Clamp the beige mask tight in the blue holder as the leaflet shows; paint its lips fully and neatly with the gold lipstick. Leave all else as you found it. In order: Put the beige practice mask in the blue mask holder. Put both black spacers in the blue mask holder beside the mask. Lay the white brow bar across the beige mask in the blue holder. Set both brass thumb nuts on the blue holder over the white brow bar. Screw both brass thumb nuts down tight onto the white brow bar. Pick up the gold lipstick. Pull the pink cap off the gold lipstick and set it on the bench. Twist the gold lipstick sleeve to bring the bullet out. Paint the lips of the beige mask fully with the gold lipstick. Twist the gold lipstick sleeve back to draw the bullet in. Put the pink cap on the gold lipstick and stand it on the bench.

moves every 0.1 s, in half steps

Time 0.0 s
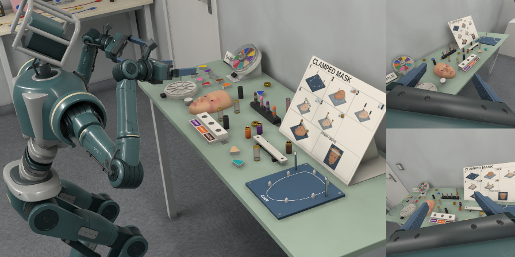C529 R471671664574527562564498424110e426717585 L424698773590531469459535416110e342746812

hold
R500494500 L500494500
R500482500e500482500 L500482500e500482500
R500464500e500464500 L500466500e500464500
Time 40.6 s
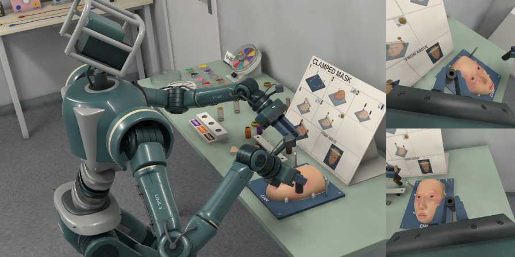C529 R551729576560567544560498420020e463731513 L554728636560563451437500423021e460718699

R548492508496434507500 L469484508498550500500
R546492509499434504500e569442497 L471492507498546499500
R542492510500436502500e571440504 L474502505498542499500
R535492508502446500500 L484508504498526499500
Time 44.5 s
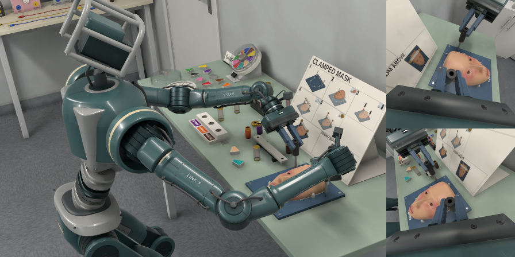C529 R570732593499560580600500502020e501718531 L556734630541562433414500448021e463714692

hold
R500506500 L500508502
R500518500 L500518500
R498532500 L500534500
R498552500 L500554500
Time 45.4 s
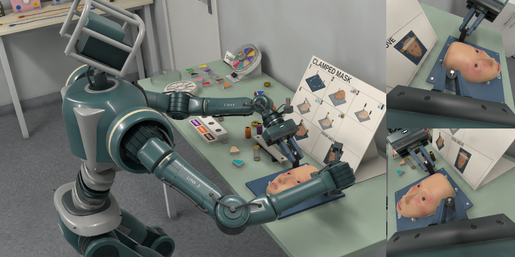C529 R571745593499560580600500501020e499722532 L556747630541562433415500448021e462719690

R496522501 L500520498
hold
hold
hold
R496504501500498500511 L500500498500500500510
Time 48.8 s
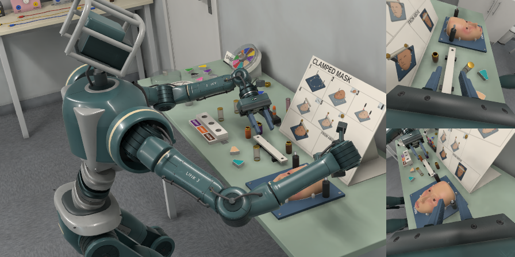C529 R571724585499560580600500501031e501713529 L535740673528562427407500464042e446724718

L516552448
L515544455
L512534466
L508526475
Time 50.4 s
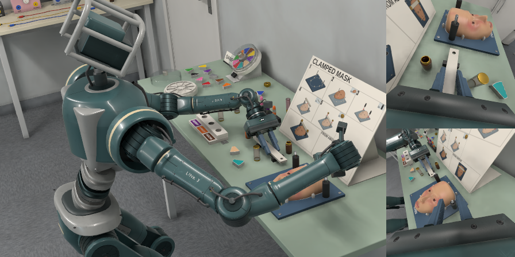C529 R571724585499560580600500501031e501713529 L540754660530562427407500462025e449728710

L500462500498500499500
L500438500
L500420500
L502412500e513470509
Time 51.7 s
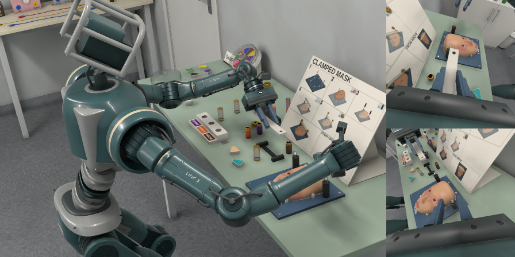C529 R571724585499560580600500501031e501713529 L540728659530561427408500462025e453719714

B502492481
B504484463
B506478450
B507475445
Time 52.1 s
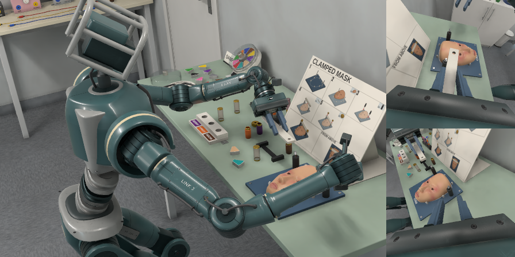C529 R571724565507560579600500491031e496713515 L547728642523561424404500471025e466719704

B506478450
B504485464
B502493483
hold
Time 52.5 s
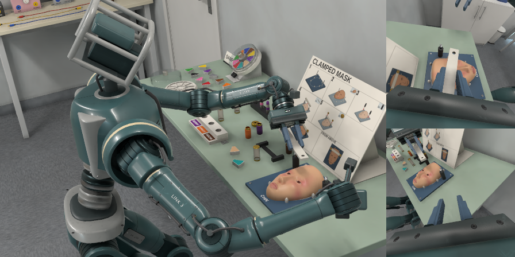C529 R568724541516560578598500480031e488713501 L553729620514561422402500482025e480719691

L501500504
hold
hold
hold
hold
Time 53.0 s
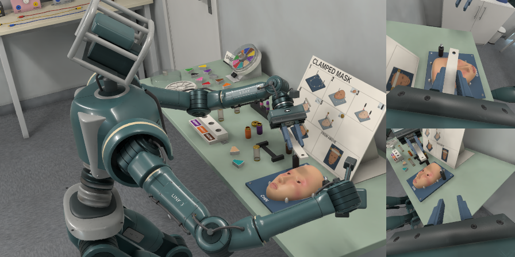C529 R568724542515560578598500481031e489713501 L553729621515561422402500481025e479719692

L509494461500486500500
L517494421500474500500
L517508415502474500500
L515524436500478500500
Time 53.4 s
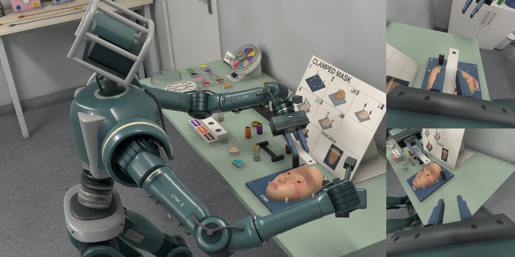C529 R568724542515560578598500481031e489713501 L556729608525562426405500468025e481719686

L508526467
L501516489500496498500
L500508500
hold
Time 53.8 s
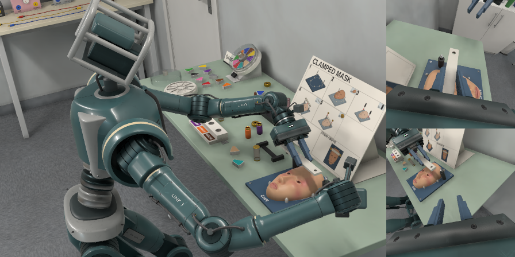C529 R568724542515560578598500481031e489713501 L557733604530561427407500462025e480721684

hold
hold
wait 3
L516502506
L530506511500498502500
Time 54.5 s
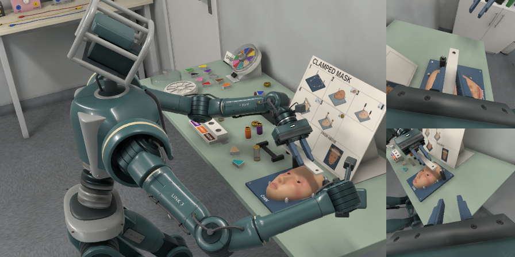C529 R568724542515560578598500481031e489713501 L560733605530562427407500462025e481720683

L536508513
L534508512
L521510509499500502500
L507514504497500505500
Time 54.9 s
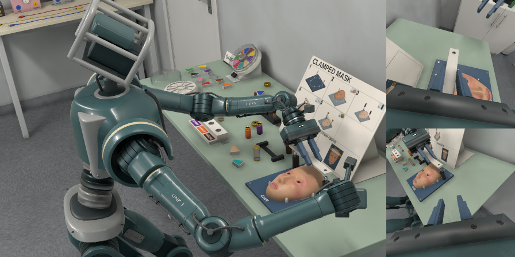C529 R568724542515560578598500481031e489713501 L565735607529562427407498462025e483717680

L502514501497498505500
L500514500497498505500
L502514500498500507500
L504514501498500509500
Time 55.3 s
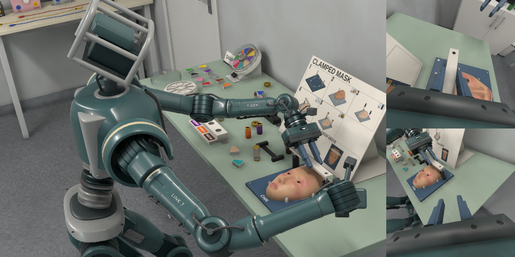C529 R568724542515560578598500481031e489713501 L566738607526561425408493462025e483717678

L502514501498500507500
L500516506
L499520504
L500522500502500500500
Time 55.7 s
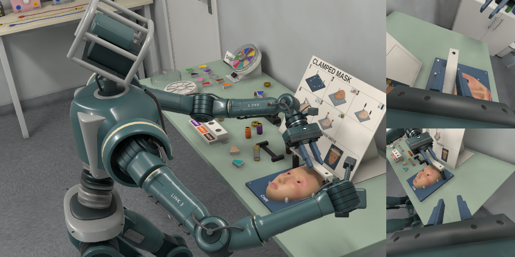C529 R568724542515560578598500481031e488713501 L566738607525560424408491462025e483717677

L498526500506500492500
L496530499509500485500
L494532500
hold
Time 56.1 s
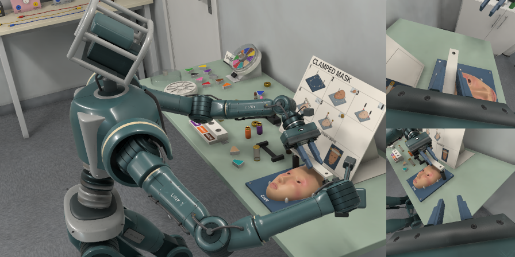C529 R568724542515560578598500481031e489713501 L566738607531560426408500461025e482719680

L496534501
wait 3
L496514501
L491494498
L471478491505502503500
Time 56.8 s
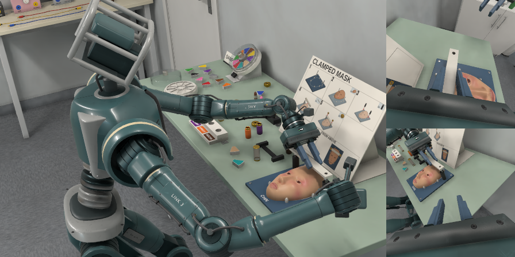C529 R569725542515560578598500481031e489714501 L565738607530561426408499461025e482719680

L452464483
L459474486e490514517
L480490493
L493498496
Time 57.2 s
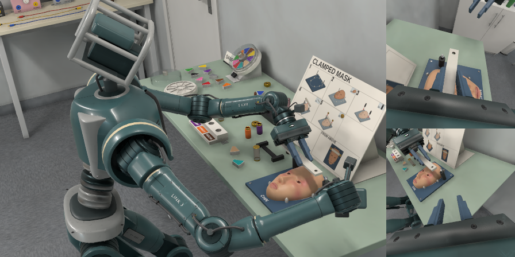C529 R568724542515560578598500481031e489714501 L557733604529562427407499462025e481721684

hold
hold
hold
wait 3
L511504503
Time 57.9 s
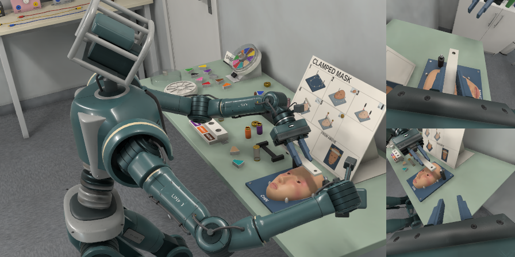C529 R568724542515560578598500481031e489714501 L557733604529562427407499462025e480721684

L522506507500500498500
L527506508
L525506508
L527506510
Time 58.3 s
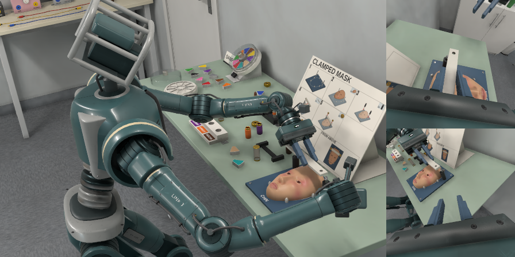C529 R568724542515560578598500481031e489714501 L562734606530561427407500462025e482719681

L525506508500500498500
L514510505501500496500
L504514501503500495500
L500516500503500495500
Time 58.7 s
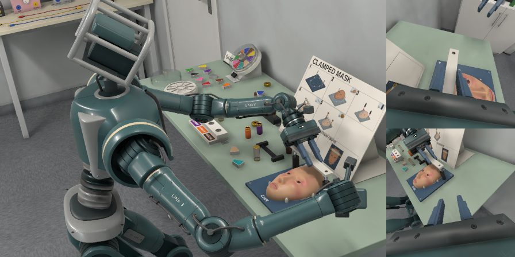C529 R568724542515560578598500481031e489714501 L566736607531561427407502462025e482718680

L498514499503500495500
L498514499502500493500
L496514499504500491500
L496516501
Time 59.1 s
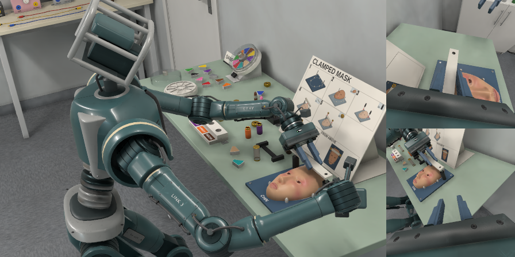C529 R568724542515560578598500481031e489714501 L565738606535560428408508462025e481721681

L495520503
L499522502
L500514502
L500506502498500509500
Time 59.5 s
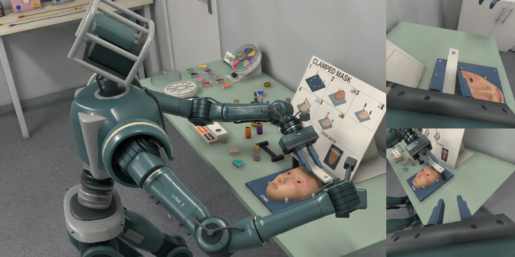C529 R568724542515560578598500481031e489714501 L565741606535560428408509462025e481722681

L503510505494500518500
L503514505
hold
hold
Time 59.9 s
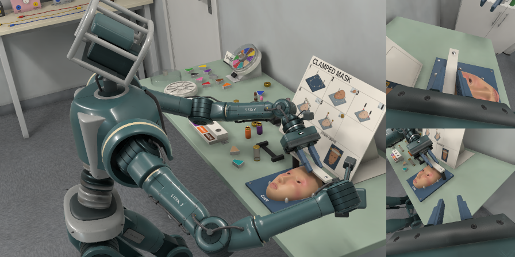C529 R568724542515560578598500481031e489714501 L565741606531560426407501462025e482720679

L501502504
L501488506
L501474506
L497466503
